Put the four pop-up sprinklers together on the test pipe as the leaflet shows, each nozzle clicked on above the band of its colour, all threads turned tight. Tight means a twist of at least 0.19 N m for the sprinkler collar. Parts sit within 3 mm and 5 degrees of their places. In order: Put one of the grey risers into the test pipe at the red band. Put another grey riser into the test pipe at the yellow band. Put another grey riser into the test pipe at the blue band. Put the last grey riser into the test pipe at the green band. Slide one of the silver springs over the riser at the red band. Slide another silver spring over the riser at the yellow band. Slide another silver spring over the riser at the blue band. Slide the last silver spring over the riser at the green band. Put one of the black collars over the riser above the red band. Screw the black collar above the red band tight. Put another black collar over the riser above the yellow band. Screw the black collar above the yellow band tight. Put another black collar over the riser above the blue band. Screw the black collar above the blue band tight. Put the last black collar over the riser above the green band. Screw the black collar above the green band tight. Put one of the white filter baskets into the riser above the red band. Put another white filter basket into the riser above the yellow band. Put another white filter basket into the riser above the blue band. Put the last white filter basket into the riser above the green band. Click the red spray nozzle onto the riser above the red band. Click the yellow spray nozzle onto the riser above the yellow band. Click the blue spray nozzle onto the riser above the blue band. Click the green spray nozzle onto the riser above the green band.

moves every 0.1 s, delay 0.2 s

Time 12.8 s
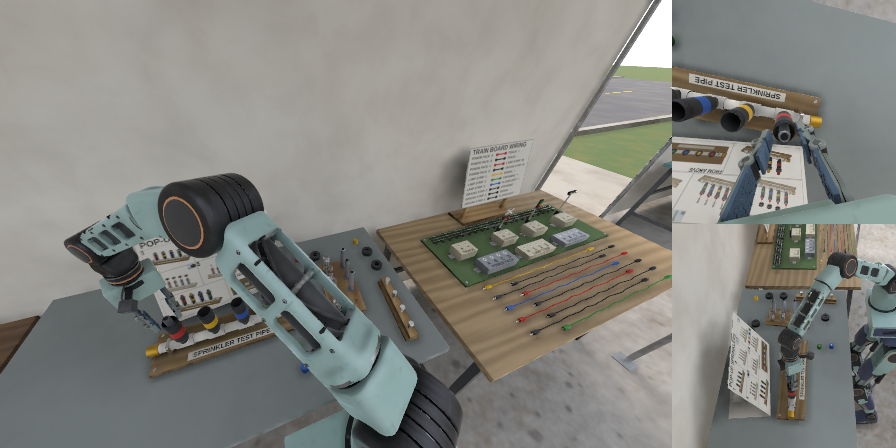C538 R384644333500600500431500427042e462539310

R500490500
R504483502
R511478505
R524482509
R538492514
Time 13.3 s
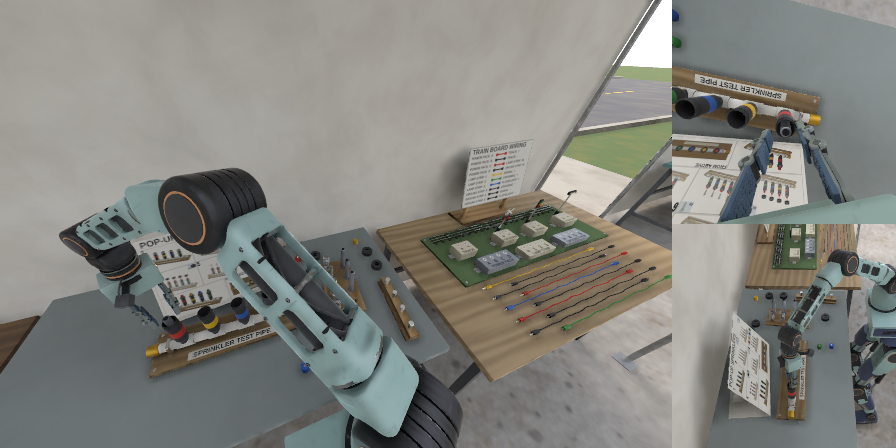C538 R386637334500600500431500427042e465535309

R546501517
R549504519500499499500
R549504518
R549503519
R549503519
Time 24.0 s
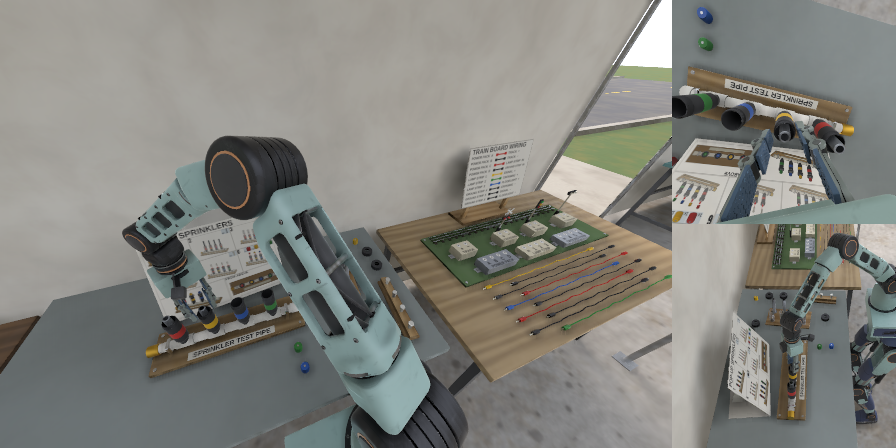C538 R406644340500600500434500425042e477529315

R500489500
R504483502
R512479506
R524483513
R537494520
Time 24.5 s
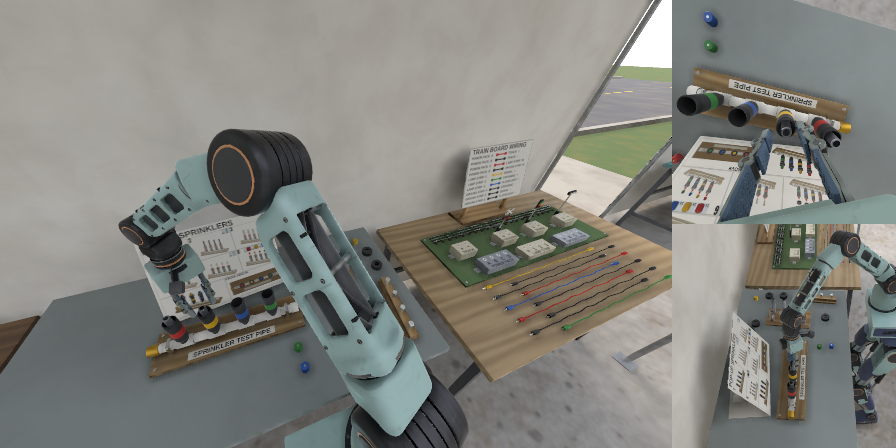C538 R408637342500600500434500425042e481525313

R545502525e529489507
R547504525
R547504526500499500500
R547504525
R548504526
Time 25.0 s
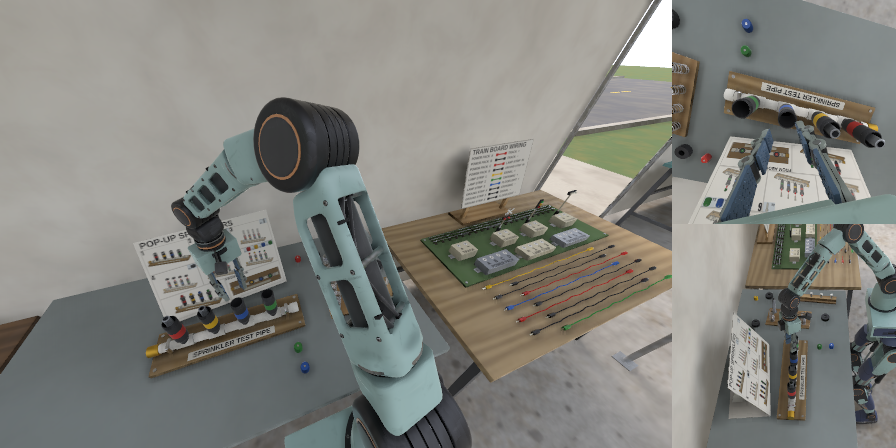C538 R431636354499600500434500425042e496519315

R547504526
R546504525
R547504526
R547504525
R548504525
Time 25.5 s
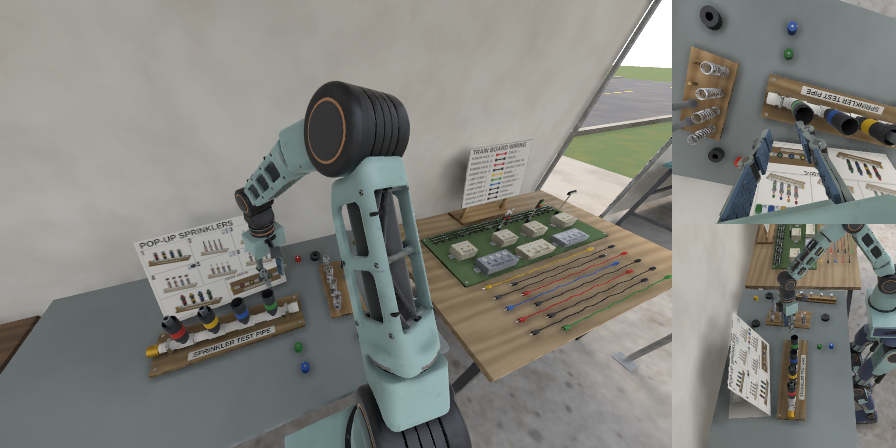C538 R457639368499600500435499424042e508517317

R547503526
R547504526
R547504526500499499500
R547504525e522506509
R546504525e523507509
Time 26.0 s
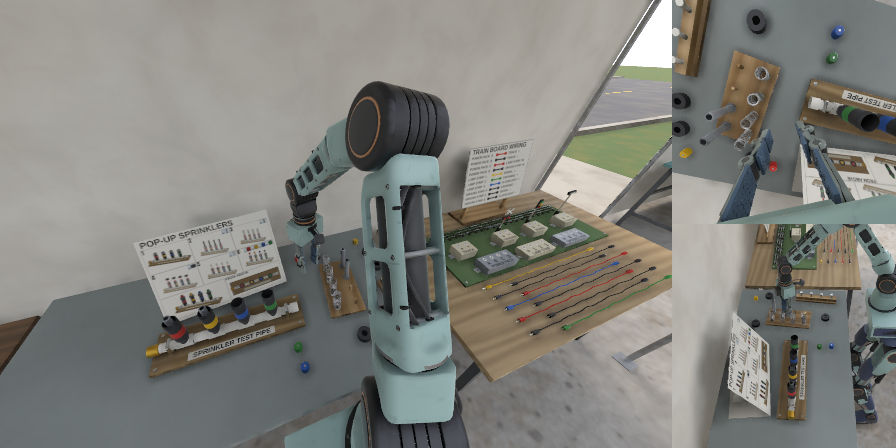C538 R484641382500600499435499424042e520518321

R547504525
R545504525
R540505522501500500500
R530509516
R515515508
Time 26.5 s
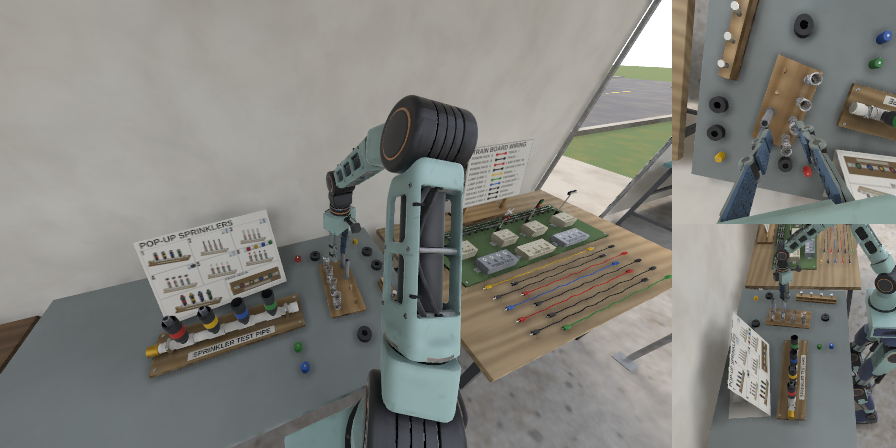C538 R509643395500600499435499424042e531523327

R504515503
R500510501
hold
R500501500
hold
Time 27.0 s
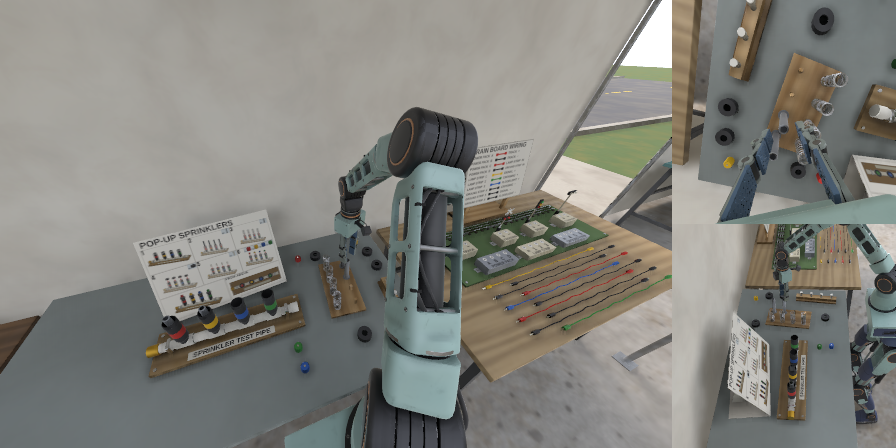C538 R513649398500600500435500424042e533526330

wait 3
R500504500
R500508500
R500513500
R500516500
R500513500
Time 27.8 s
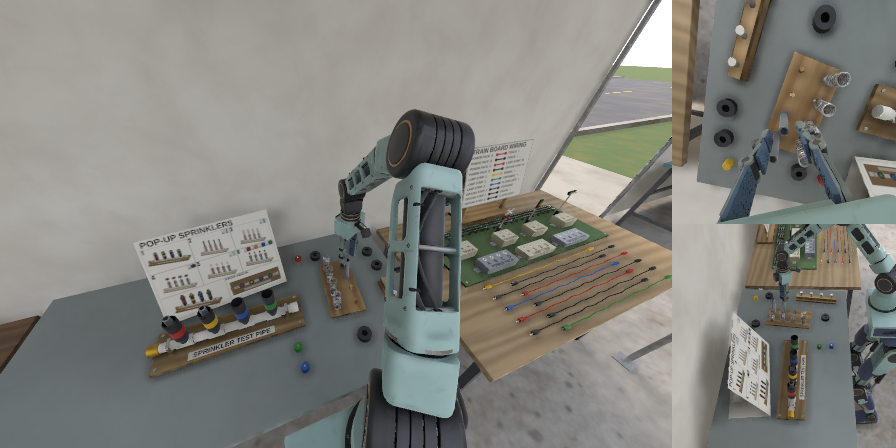C538 R513652398500600500435500424042e533527331

R500508500
R500503500
hold
hold
R500500500500500500470
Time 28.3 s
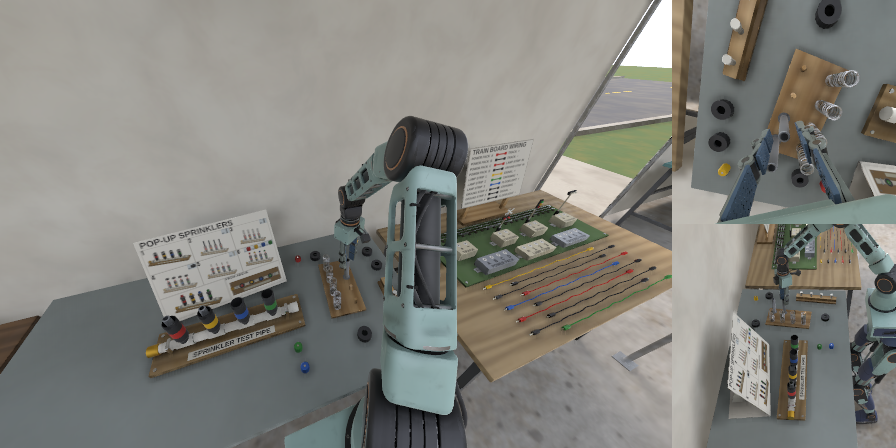C538 R513656398500600500435500424042e532529333

hold
hold
hold
hold
hold
hold
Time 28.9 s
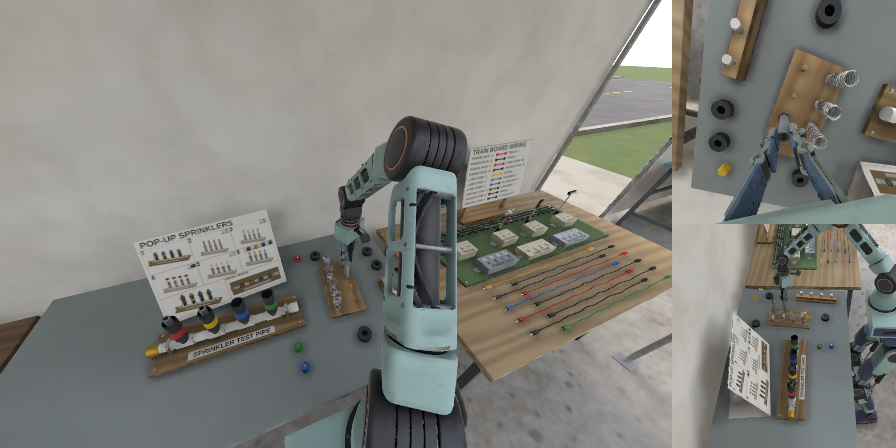C538 R513656398500600500435500424018e532529333

hold
R500493500
R499483500
R498468499
R496457498
R488454493
R479457487
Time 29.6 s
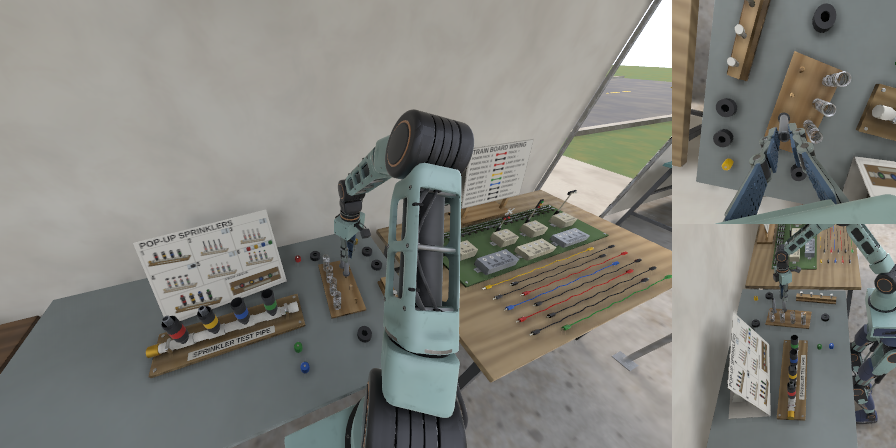C538 R512646398500600500435500424018e532523327

R468466481
R460475476
R456485474
R454488473
R454489473
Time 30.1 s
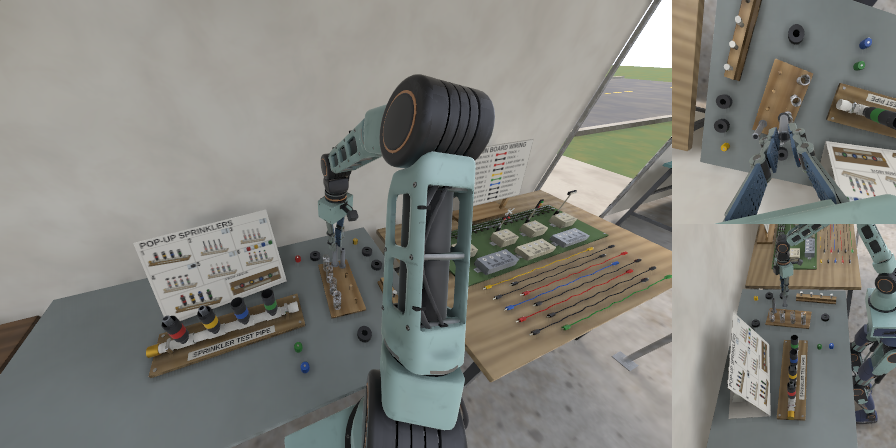C538 R496627388500600501435501424018e524514315

R455490474e488495491
R455490474
R455490474
R454489473
R455489473
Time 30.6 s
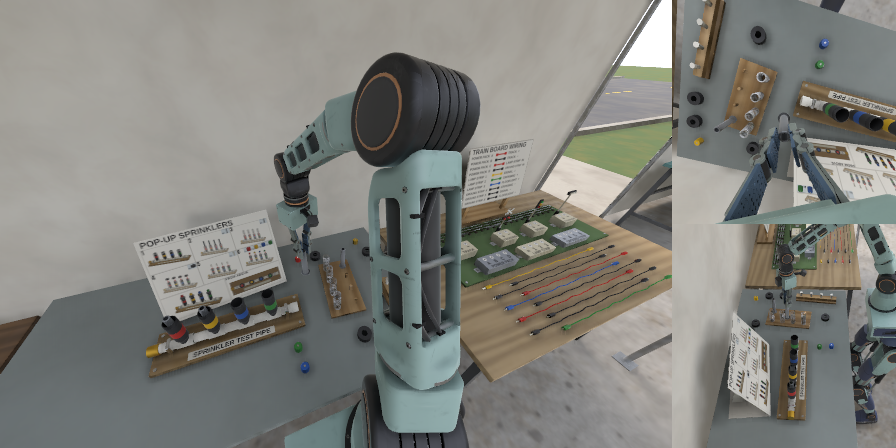C538 R471621374500600500435500424018e516511309

R455489473
R454489473
R455489474
R455490474
R458496475
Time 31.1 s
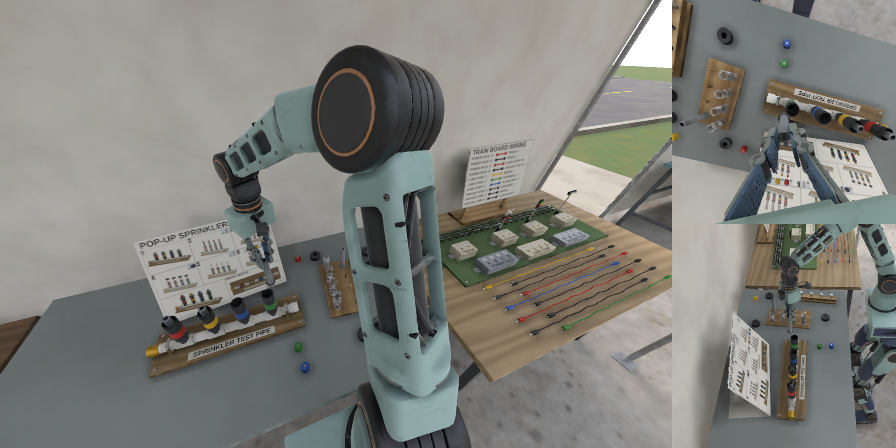C538 R445615359500600501435501424018e507511306

R463504478
R476514487499499501500
R489519495
R497515499
R500507499
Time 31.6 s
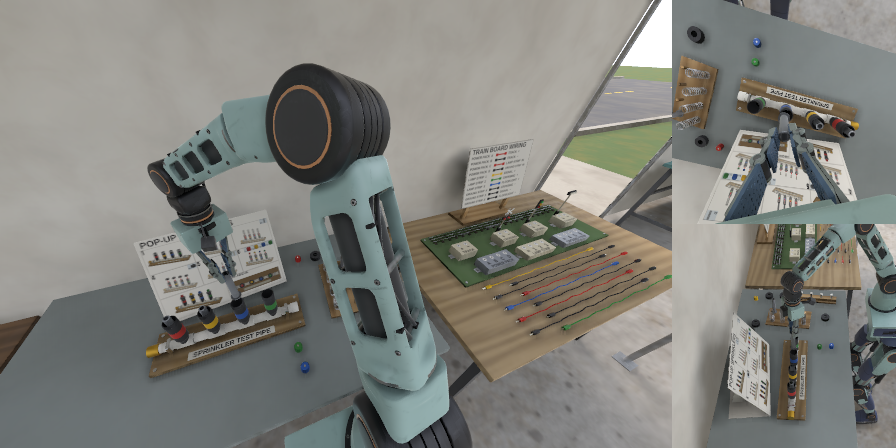C538 R427617348500600500436500423018e498514309

R501503500
hold
hold
hold
hold
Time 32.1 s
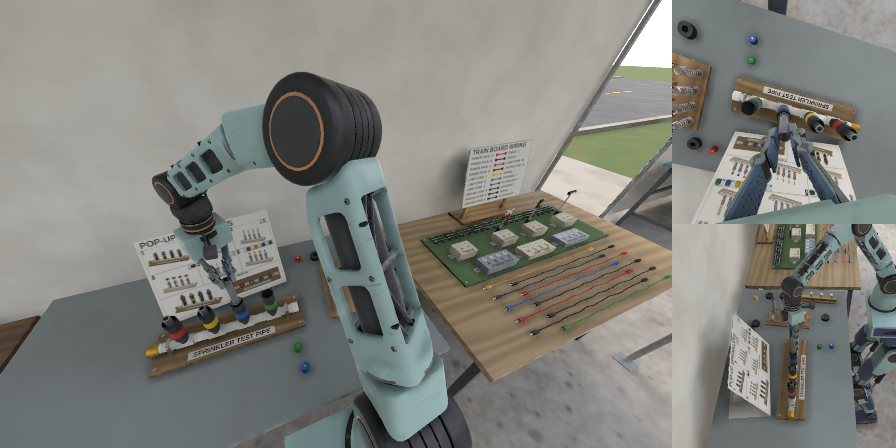C538 R426620348500600500436500423018e498515309

R500504500
R501508500
R501512500
R500515500
R500523500
R500531501e494510513
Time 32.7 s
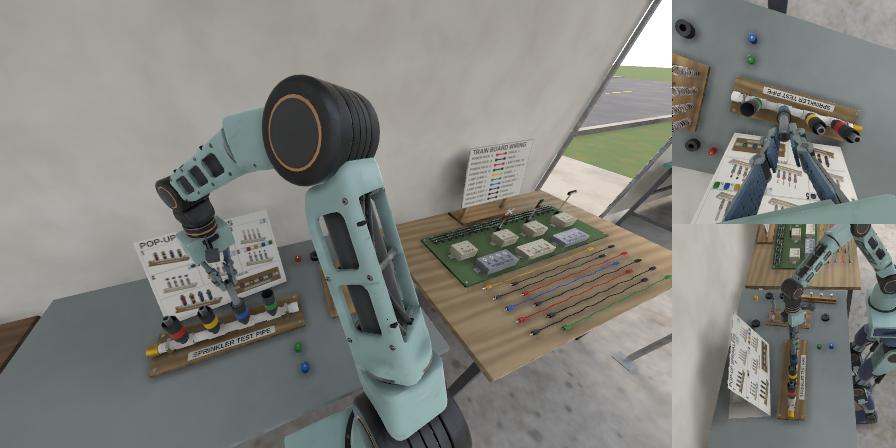C538 R427624348500600500436500423018e497516311

R500534500500501500500e493512514
R500532500
R500524500
R500515500
R500507500
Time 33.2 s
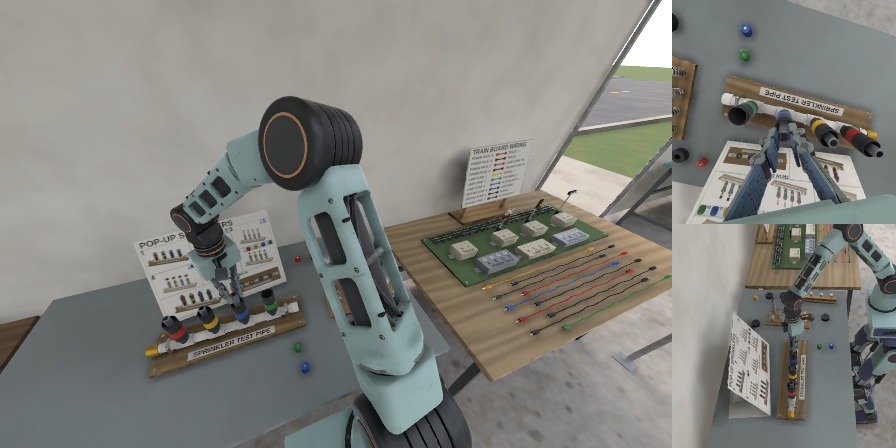C538 R427641348500600499435500424018e493521317

hold
hold
R500501500500500500524
hold
hold
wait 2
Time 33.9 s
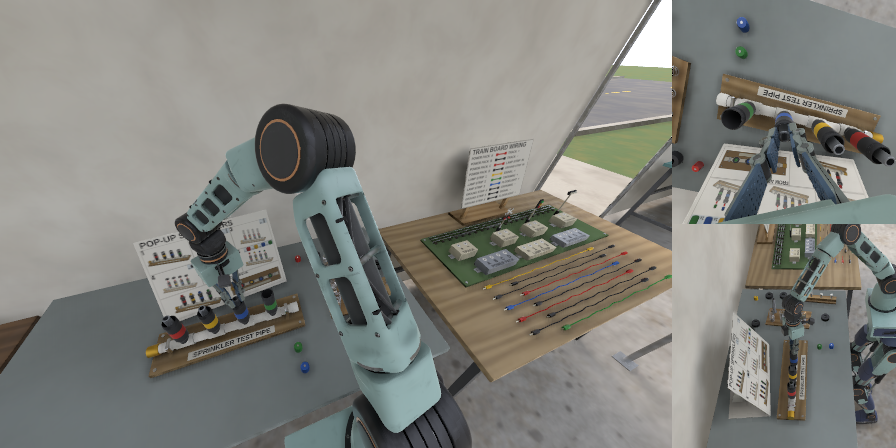C538 R427643348500600500435500424018e492522318

hold
hold
hold
R500496500
R500489500
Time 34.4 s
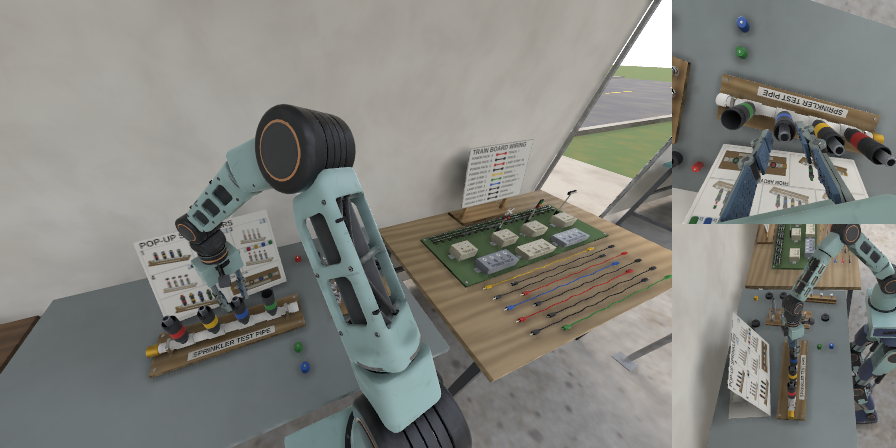C538 R427644348500600500435500424042e492522318

R504483503
R510479507
R519482515500501500500
R530493523
R537503529500502500500
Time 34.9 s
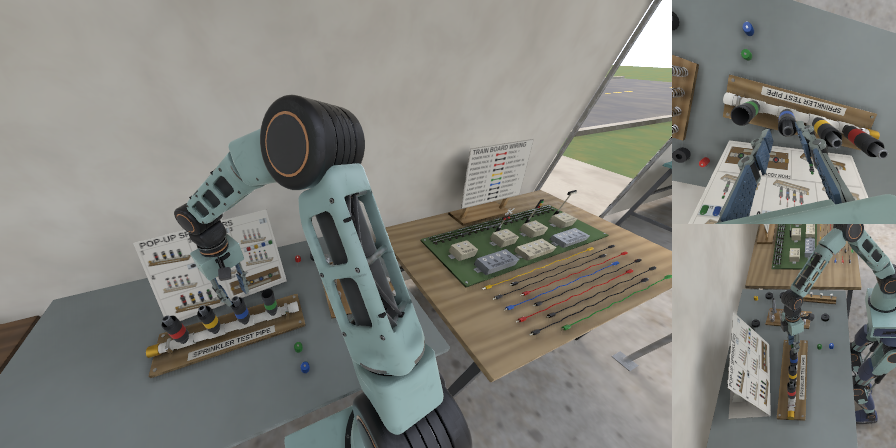C538 R430636350500600500435500424042e497518315

R541505532500503500500
R541504531
R540504531500502499500
R540505532500503499500
R541505532500503500500
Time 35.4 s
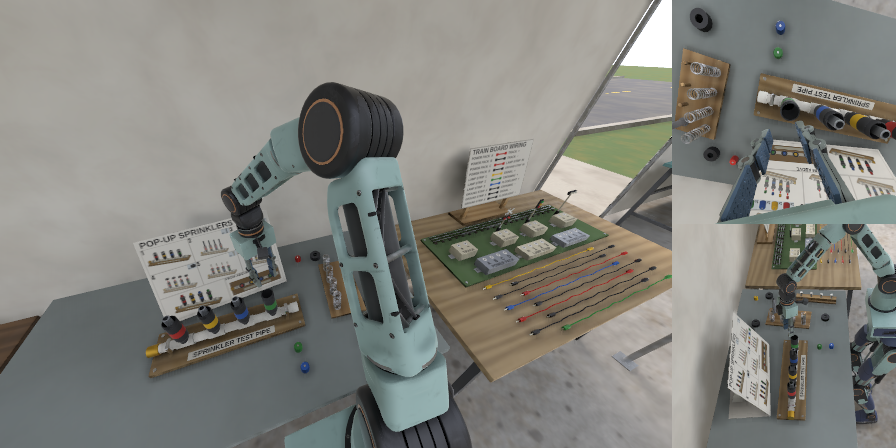C538 R449636365499600500433500426042e506517317

R541504532500502500500e520505511
R540504531501502500500e519506512
R540504531501502499500e518507511
R541504532500502499500e517509512
R541505532500503500500
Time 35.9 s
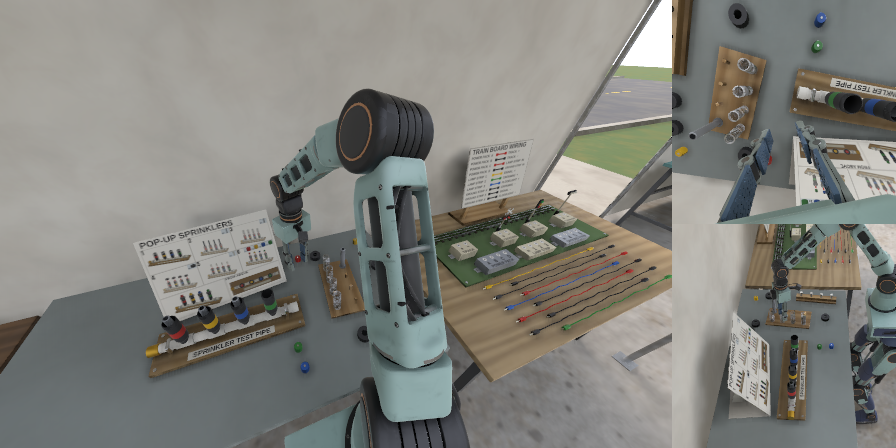C538 R471639382499600500429499429042e516520323

R540505531
R541504532501502500500
R541504532501503499500
R538505529
R533506526501502500500
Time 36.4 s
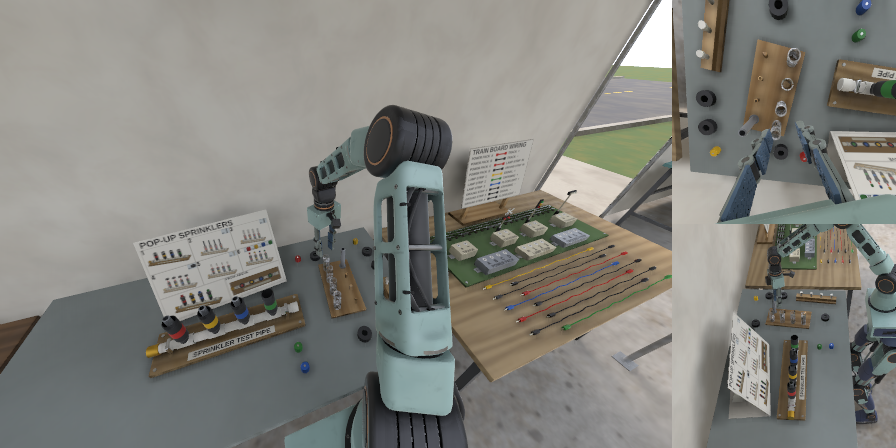C538 R496641401500600500426499433042e527527332

R524510518
R512515510
R502515503
R500509500
R500504500
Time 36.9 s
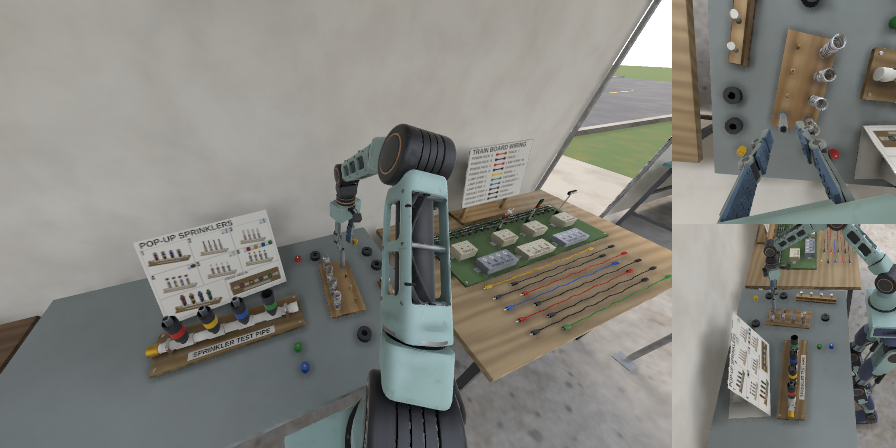C538 R509647411500600500424500435042e531534338

hold
hold
hold
hold
hold
R500503500
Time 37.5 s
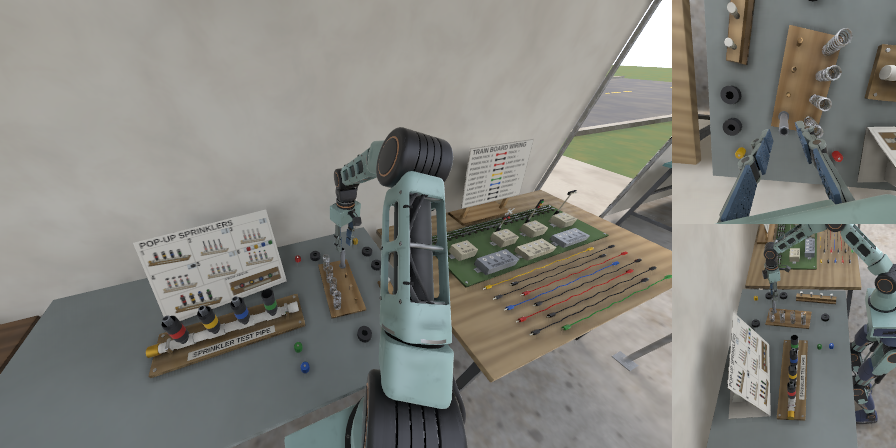C538 R509649411500600500424500435042e531534338

R499508501
R499513502
R500515502
R500513501
R500508500500500500500
R500503500
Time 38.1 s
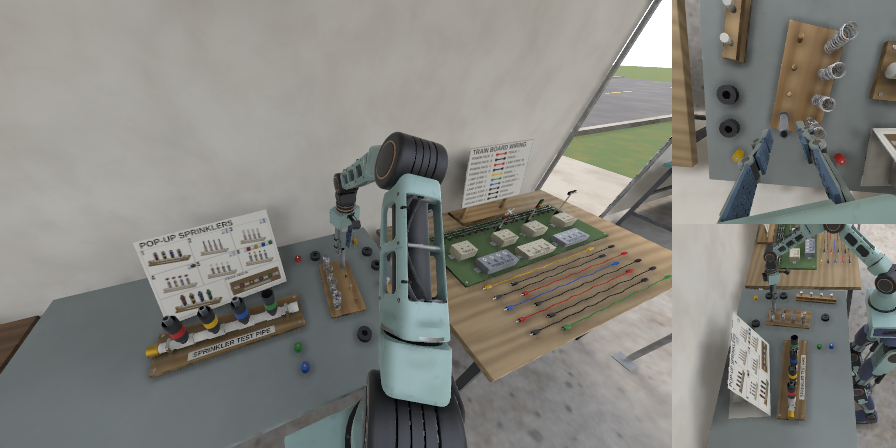C538 R509655412500600500424500435042e531537340

hold
R500500500500500500470
hold
hold
hold
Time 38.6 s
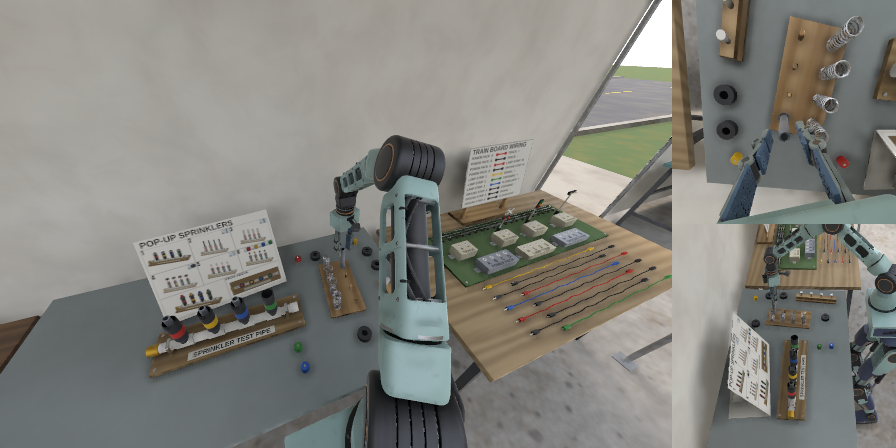C538 R509656412500600500424500435035e530538341

hold
hold
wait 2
R500493500
R500485500
R499472499
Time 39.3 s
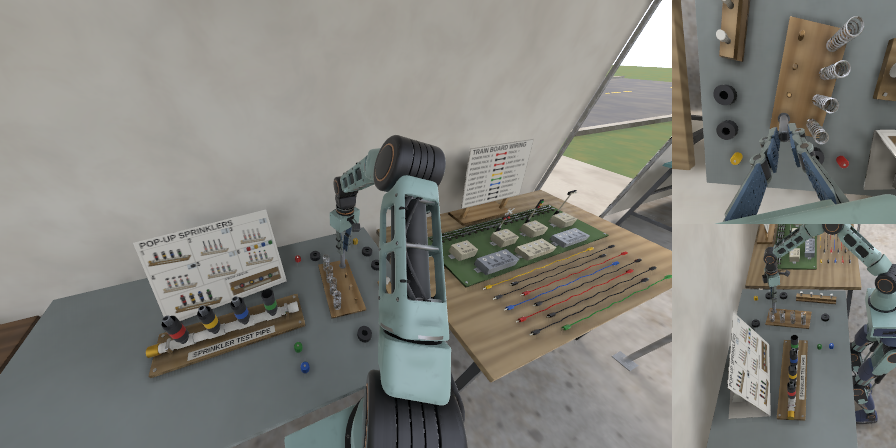C538 R509656412500600500424500435017e531537340

R497461498
R492456492
R486458486e497479481
R476465478e494479479
R470475471
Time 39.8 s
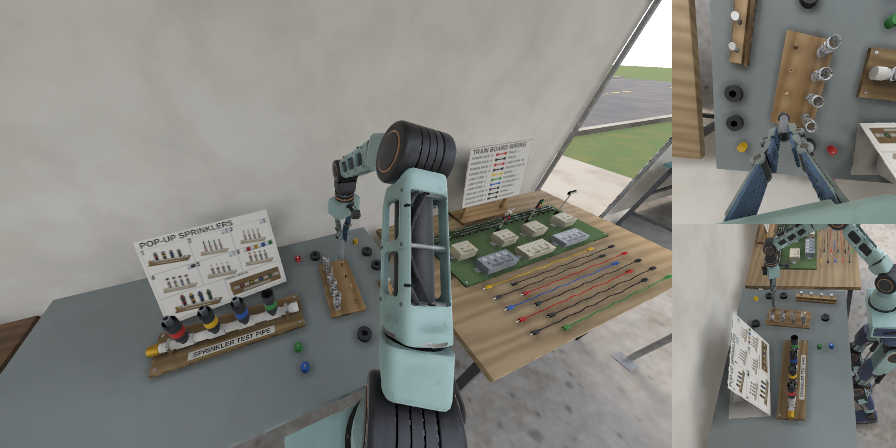C538 R507637410500600501424500435017e530527332

R465484468
R463488466
R463491466
R464492466499500500500
R463492465
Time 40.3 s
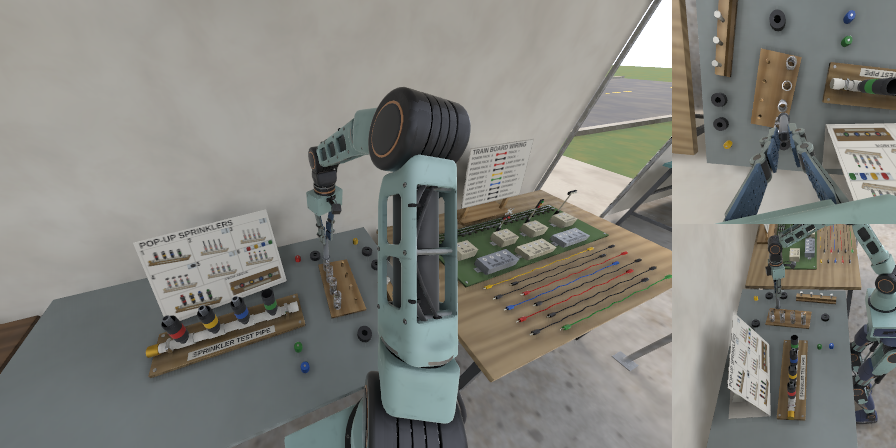C538 R489625393500600501424501435017e523517320

R463491465
R464491466
R464492466
R464492466
R463491466499500500500
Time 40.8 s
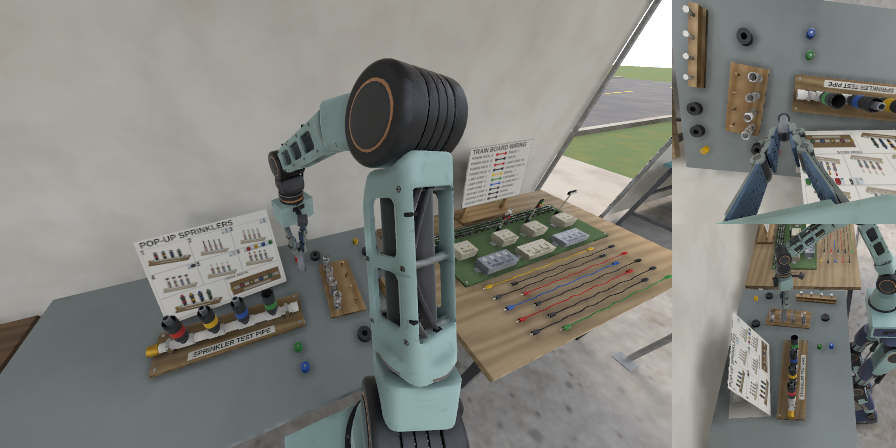C538 R468621375500600501424501435017e515511310

R466492469
R470494472
R479501479
R488507488
R495509496
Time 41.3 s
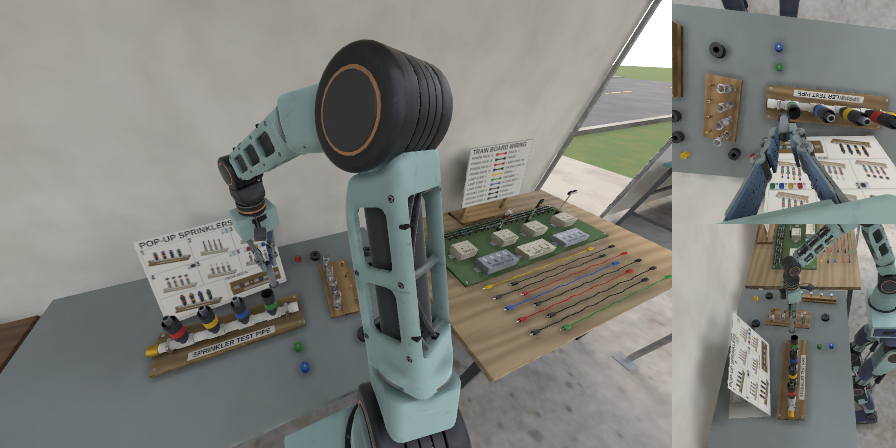C538 R450617358501600500424501435017e509509304

R498505500
R500502500
hold
hold
hold
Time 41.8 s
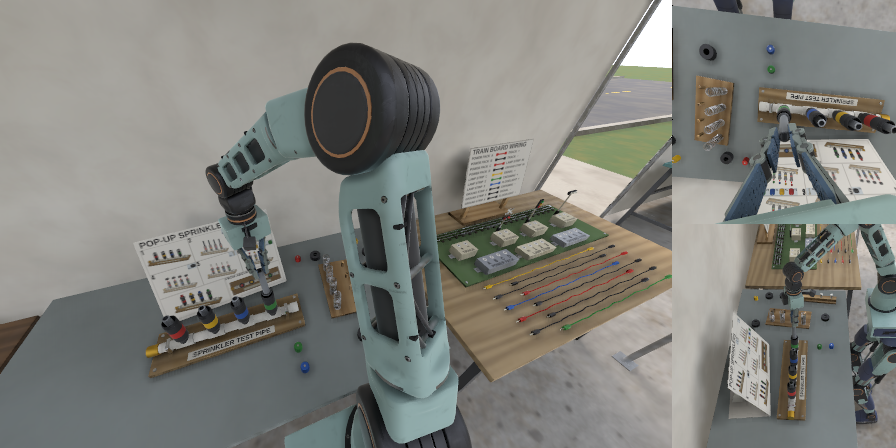C538 R448620355500600500424500435017e509510305

hold
R500503500
R500507499
R500511499e501502506
R500514499
R500522500
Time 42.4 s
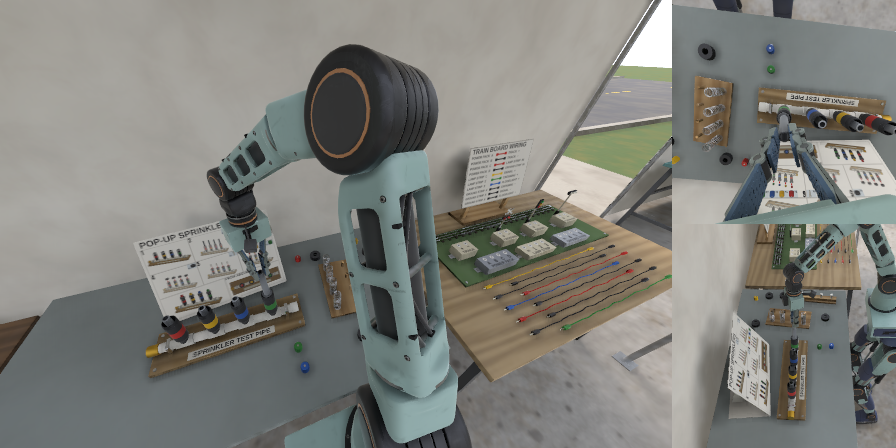C538 R448623355500600500424500435017e508510307

R500531500
R499535500
R500533501
R500525500
R500515499
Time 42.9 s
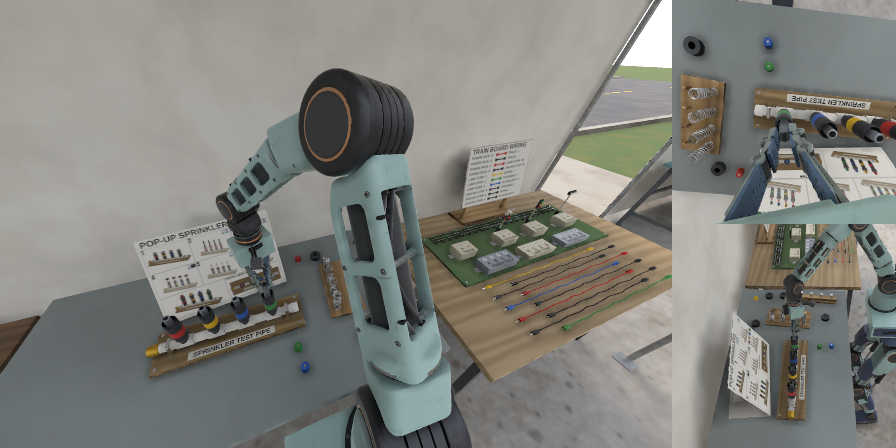C538 R448639355500600499424500435017e505515314

R501507499
hold
R500501500
hold
R500501500500500500532
hold
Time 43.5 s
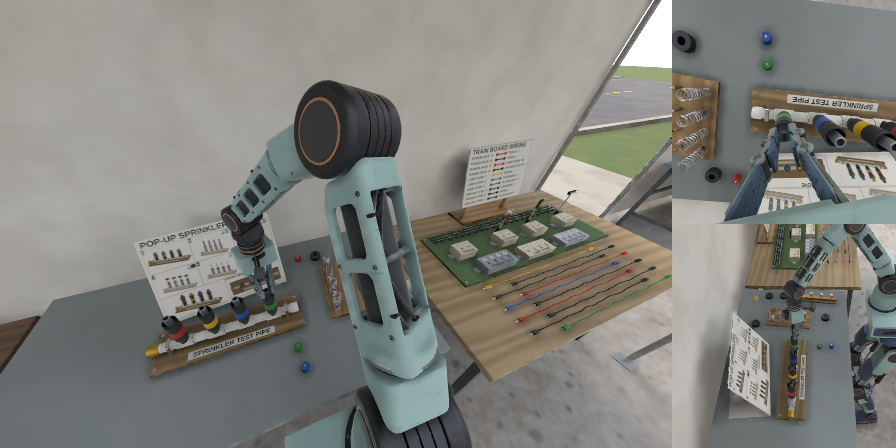C538 R448643355500600500424500435017e504517316

hold
hold
hold
hold
R500499500
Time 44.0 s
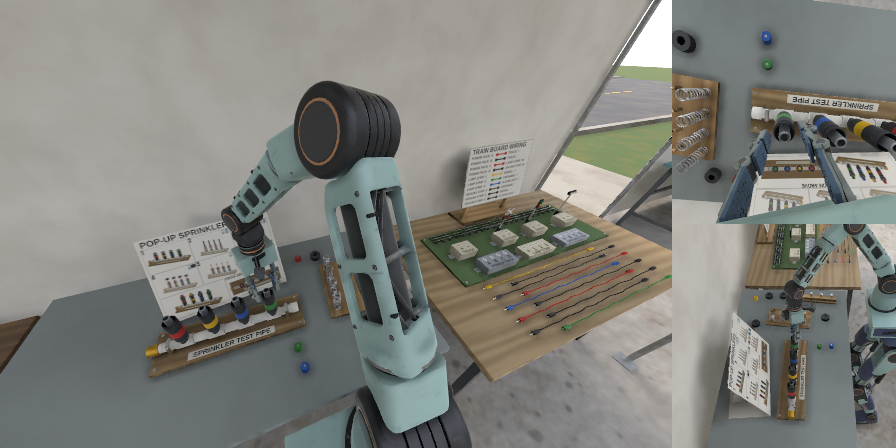C538 R448643355500600500424500435049e504517316

R500493500
R501486500
R508481502500499500500
R517480503500497500500
R531491505500495500500
R544503507500494500500
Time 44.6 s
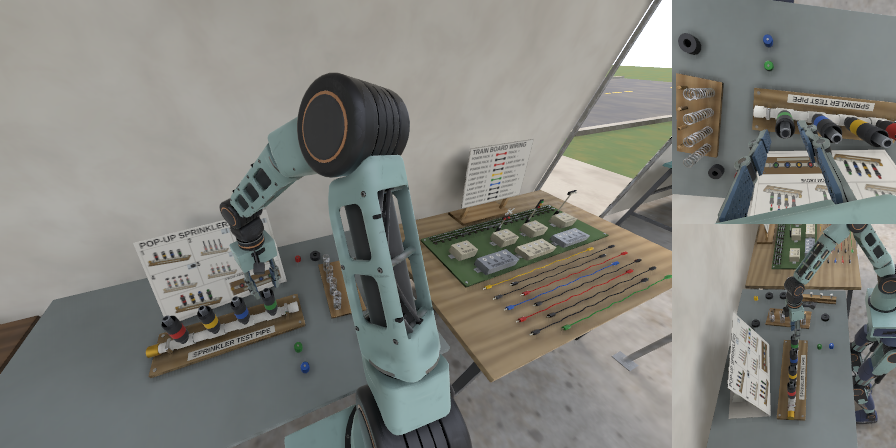C538 R449638355500600500424500434049e506514313

R550508509500493500500
R551509508500493499500
R550509508500493499500
R551509508500492499500e523499499
R551509508500492499500
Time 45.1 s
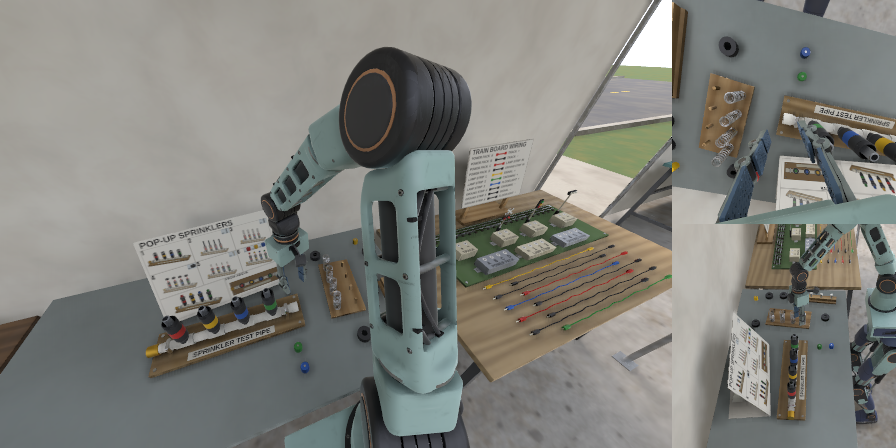C538 R475638359500600500434500425049e519510308

R550511509500493500500
R540518507500494500500
R529526505500496499500
R516527502500498499500
R505522501
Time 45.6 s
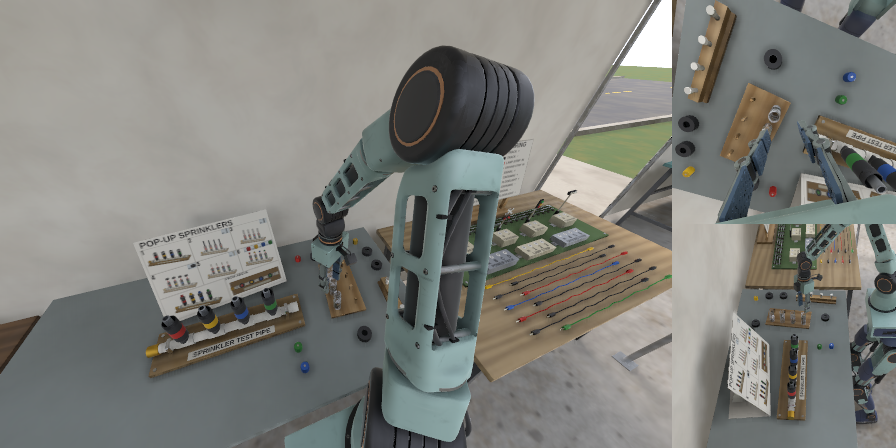C538 R500646364499600500444499417049e529512312

R500513500
R500506500
R500502500
hold
hold
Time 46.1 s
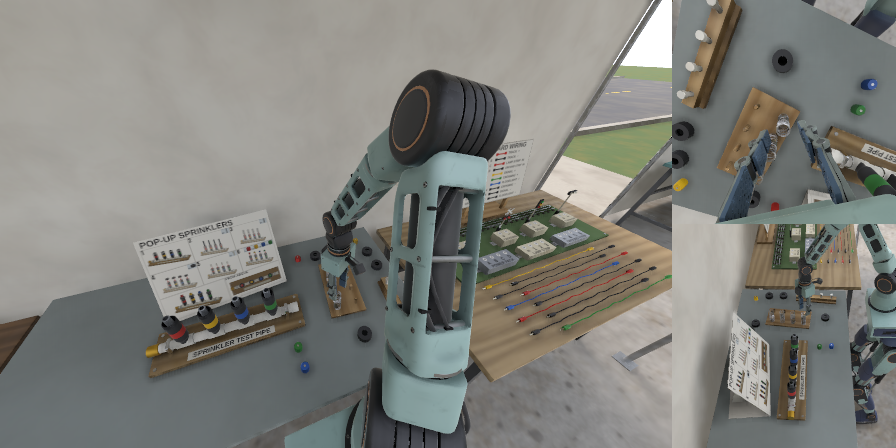C538 R503655364500600500445500416049e530515317

hold
hold
R500506500
R499512501
R499513502
R499510502
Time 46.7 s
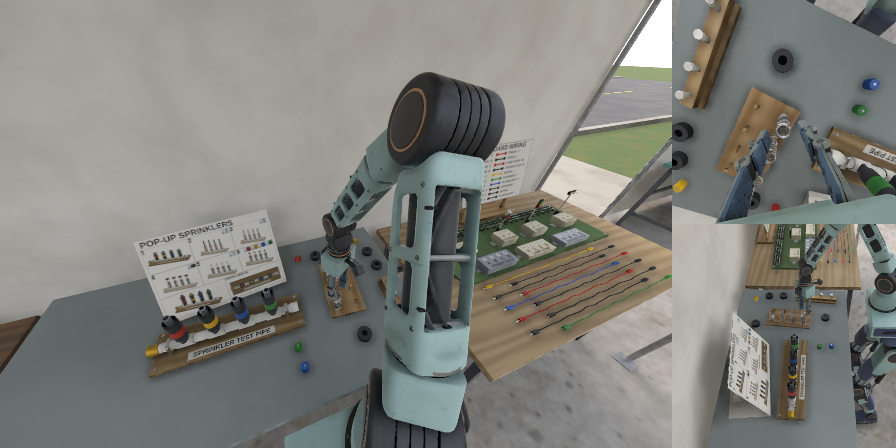C538 R503657364500600500445500416049e529516319

hold
R500502500
hold
R500500500500500500472
hold
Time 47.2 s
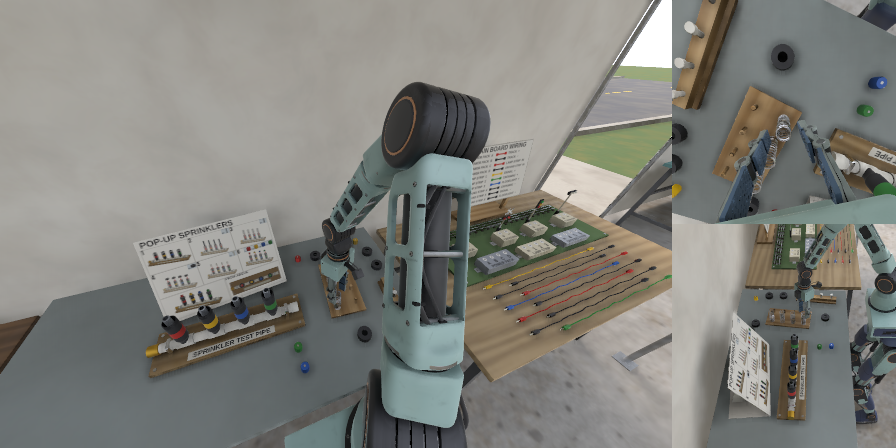C538 R503660364500600500445500416049e528518321

hold
hold
hold
hold
R500500500500500500493
R500500500500500500504
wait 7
R500492500
R500483500
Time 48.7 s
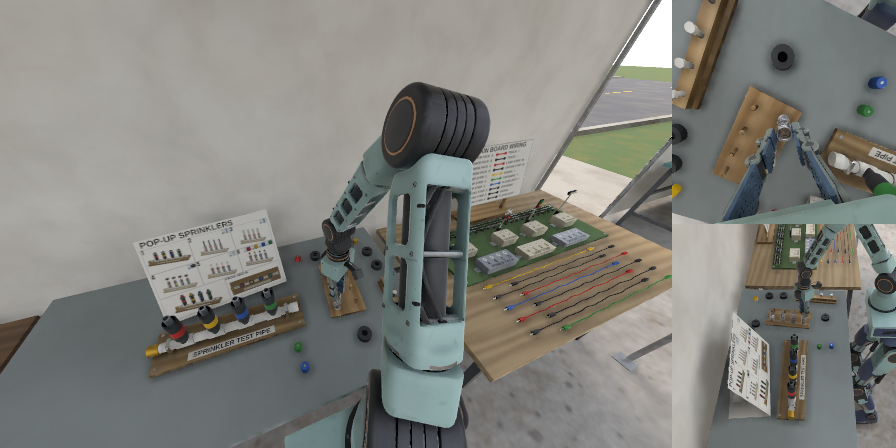C538 R503660364500600500445500416028e528518321

R499469499
R496457499
R487452496
R477454494
R466462491
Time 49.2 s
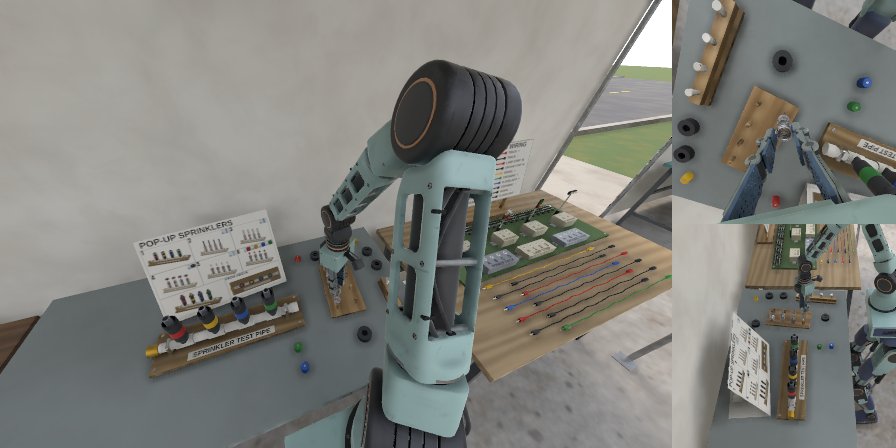C538 R502647364500600500445500416028e529512311

R458470489
R453476487
R451480486
R449481486
R451482487
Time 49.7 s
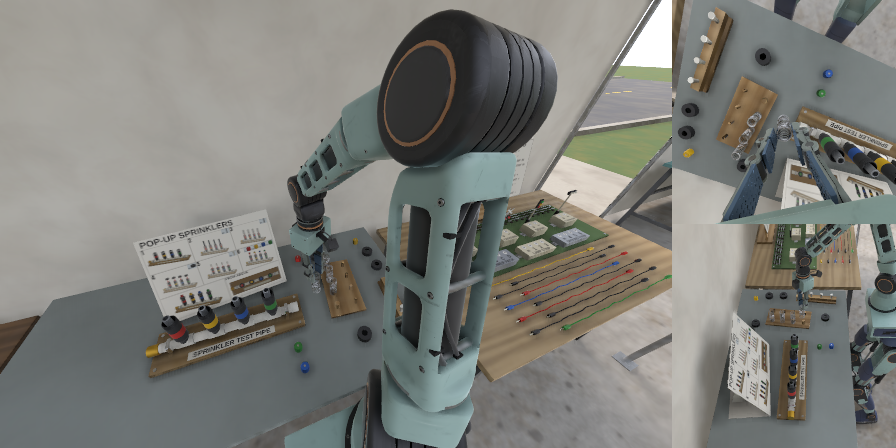C538 R480626358500600500445500416028e521506298

R449483486
R450485486e488505511
R449486487
R450488487
R449490486
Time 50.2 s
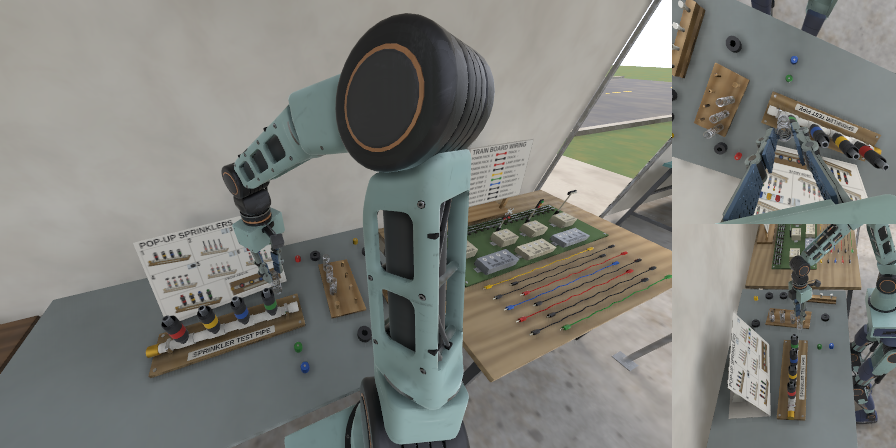C538 R455617352501600500445501416028e515507301

R448491485500499501500
R448493486
R447494486
R447496486
R447497486
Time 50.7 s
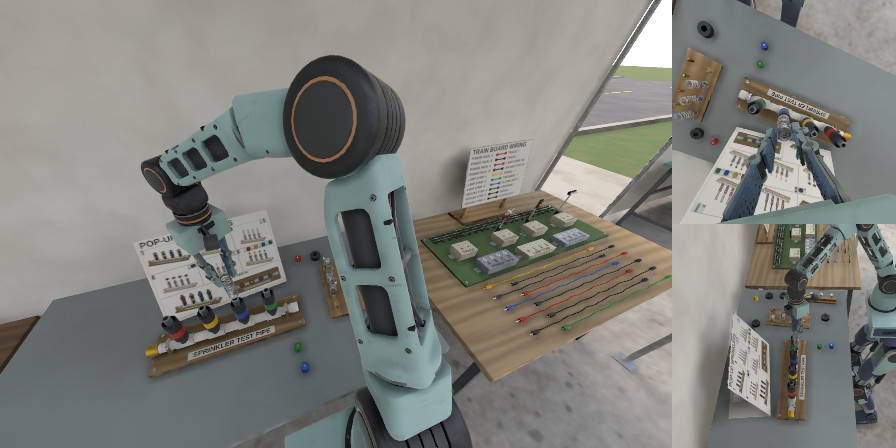C538 R423611343501600500446501416028e498515310

R447497486500500501500
R447498485
R450504487
R457511489500500501500
R473518493
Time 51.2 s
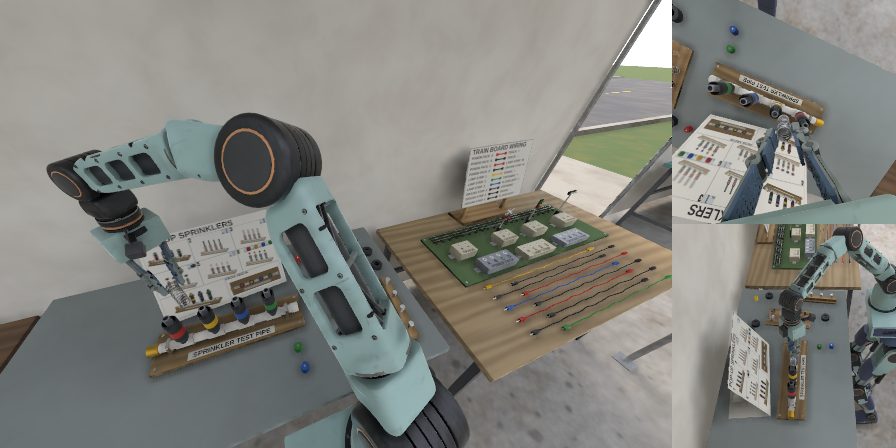C538 R394610336501600500445500416028e475528313

R488521497
R497515499
R499508500
hold
hold
